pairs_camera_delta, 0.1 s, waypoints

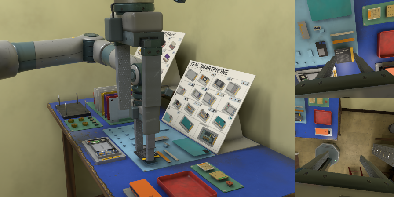R -19 25 572, 1 97 25, 35 23 -91, 128. L -10 174 1105, 2 97 25, 42 22 -88, 76. Base. Camera 1285, -2 -97 -25

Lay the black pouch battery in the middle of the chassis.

R: position x=-1 y=+0 z=+0 rotation rx=+0.0 ry=+0.0 rz=-0.1 | L: position x=-91 y=-27 z=+52 rotation rx=+0.0 ry=+0.3 rz=+0.3 grip=-2 | base forward=+0 left=-1 turn_left=-0.1
